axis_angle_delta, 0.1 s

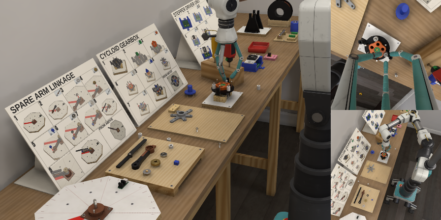R 412 -224 86, 0 0 -100, 2 -100 0, 28, tips 0 -20 199, 17 10 199, -18 10 200. Camera -207 1316 770, 46 -77 -44, -87 -48 -6

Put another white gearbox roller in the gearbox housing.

position: -2.8 -3.7 1.6; rotation: 0.01 0.01 -1.00 6.0; thumb: 0.0 0.0 0.0; index: -0.1 0.0 0.0; middle: 0.0 0.0 0.0
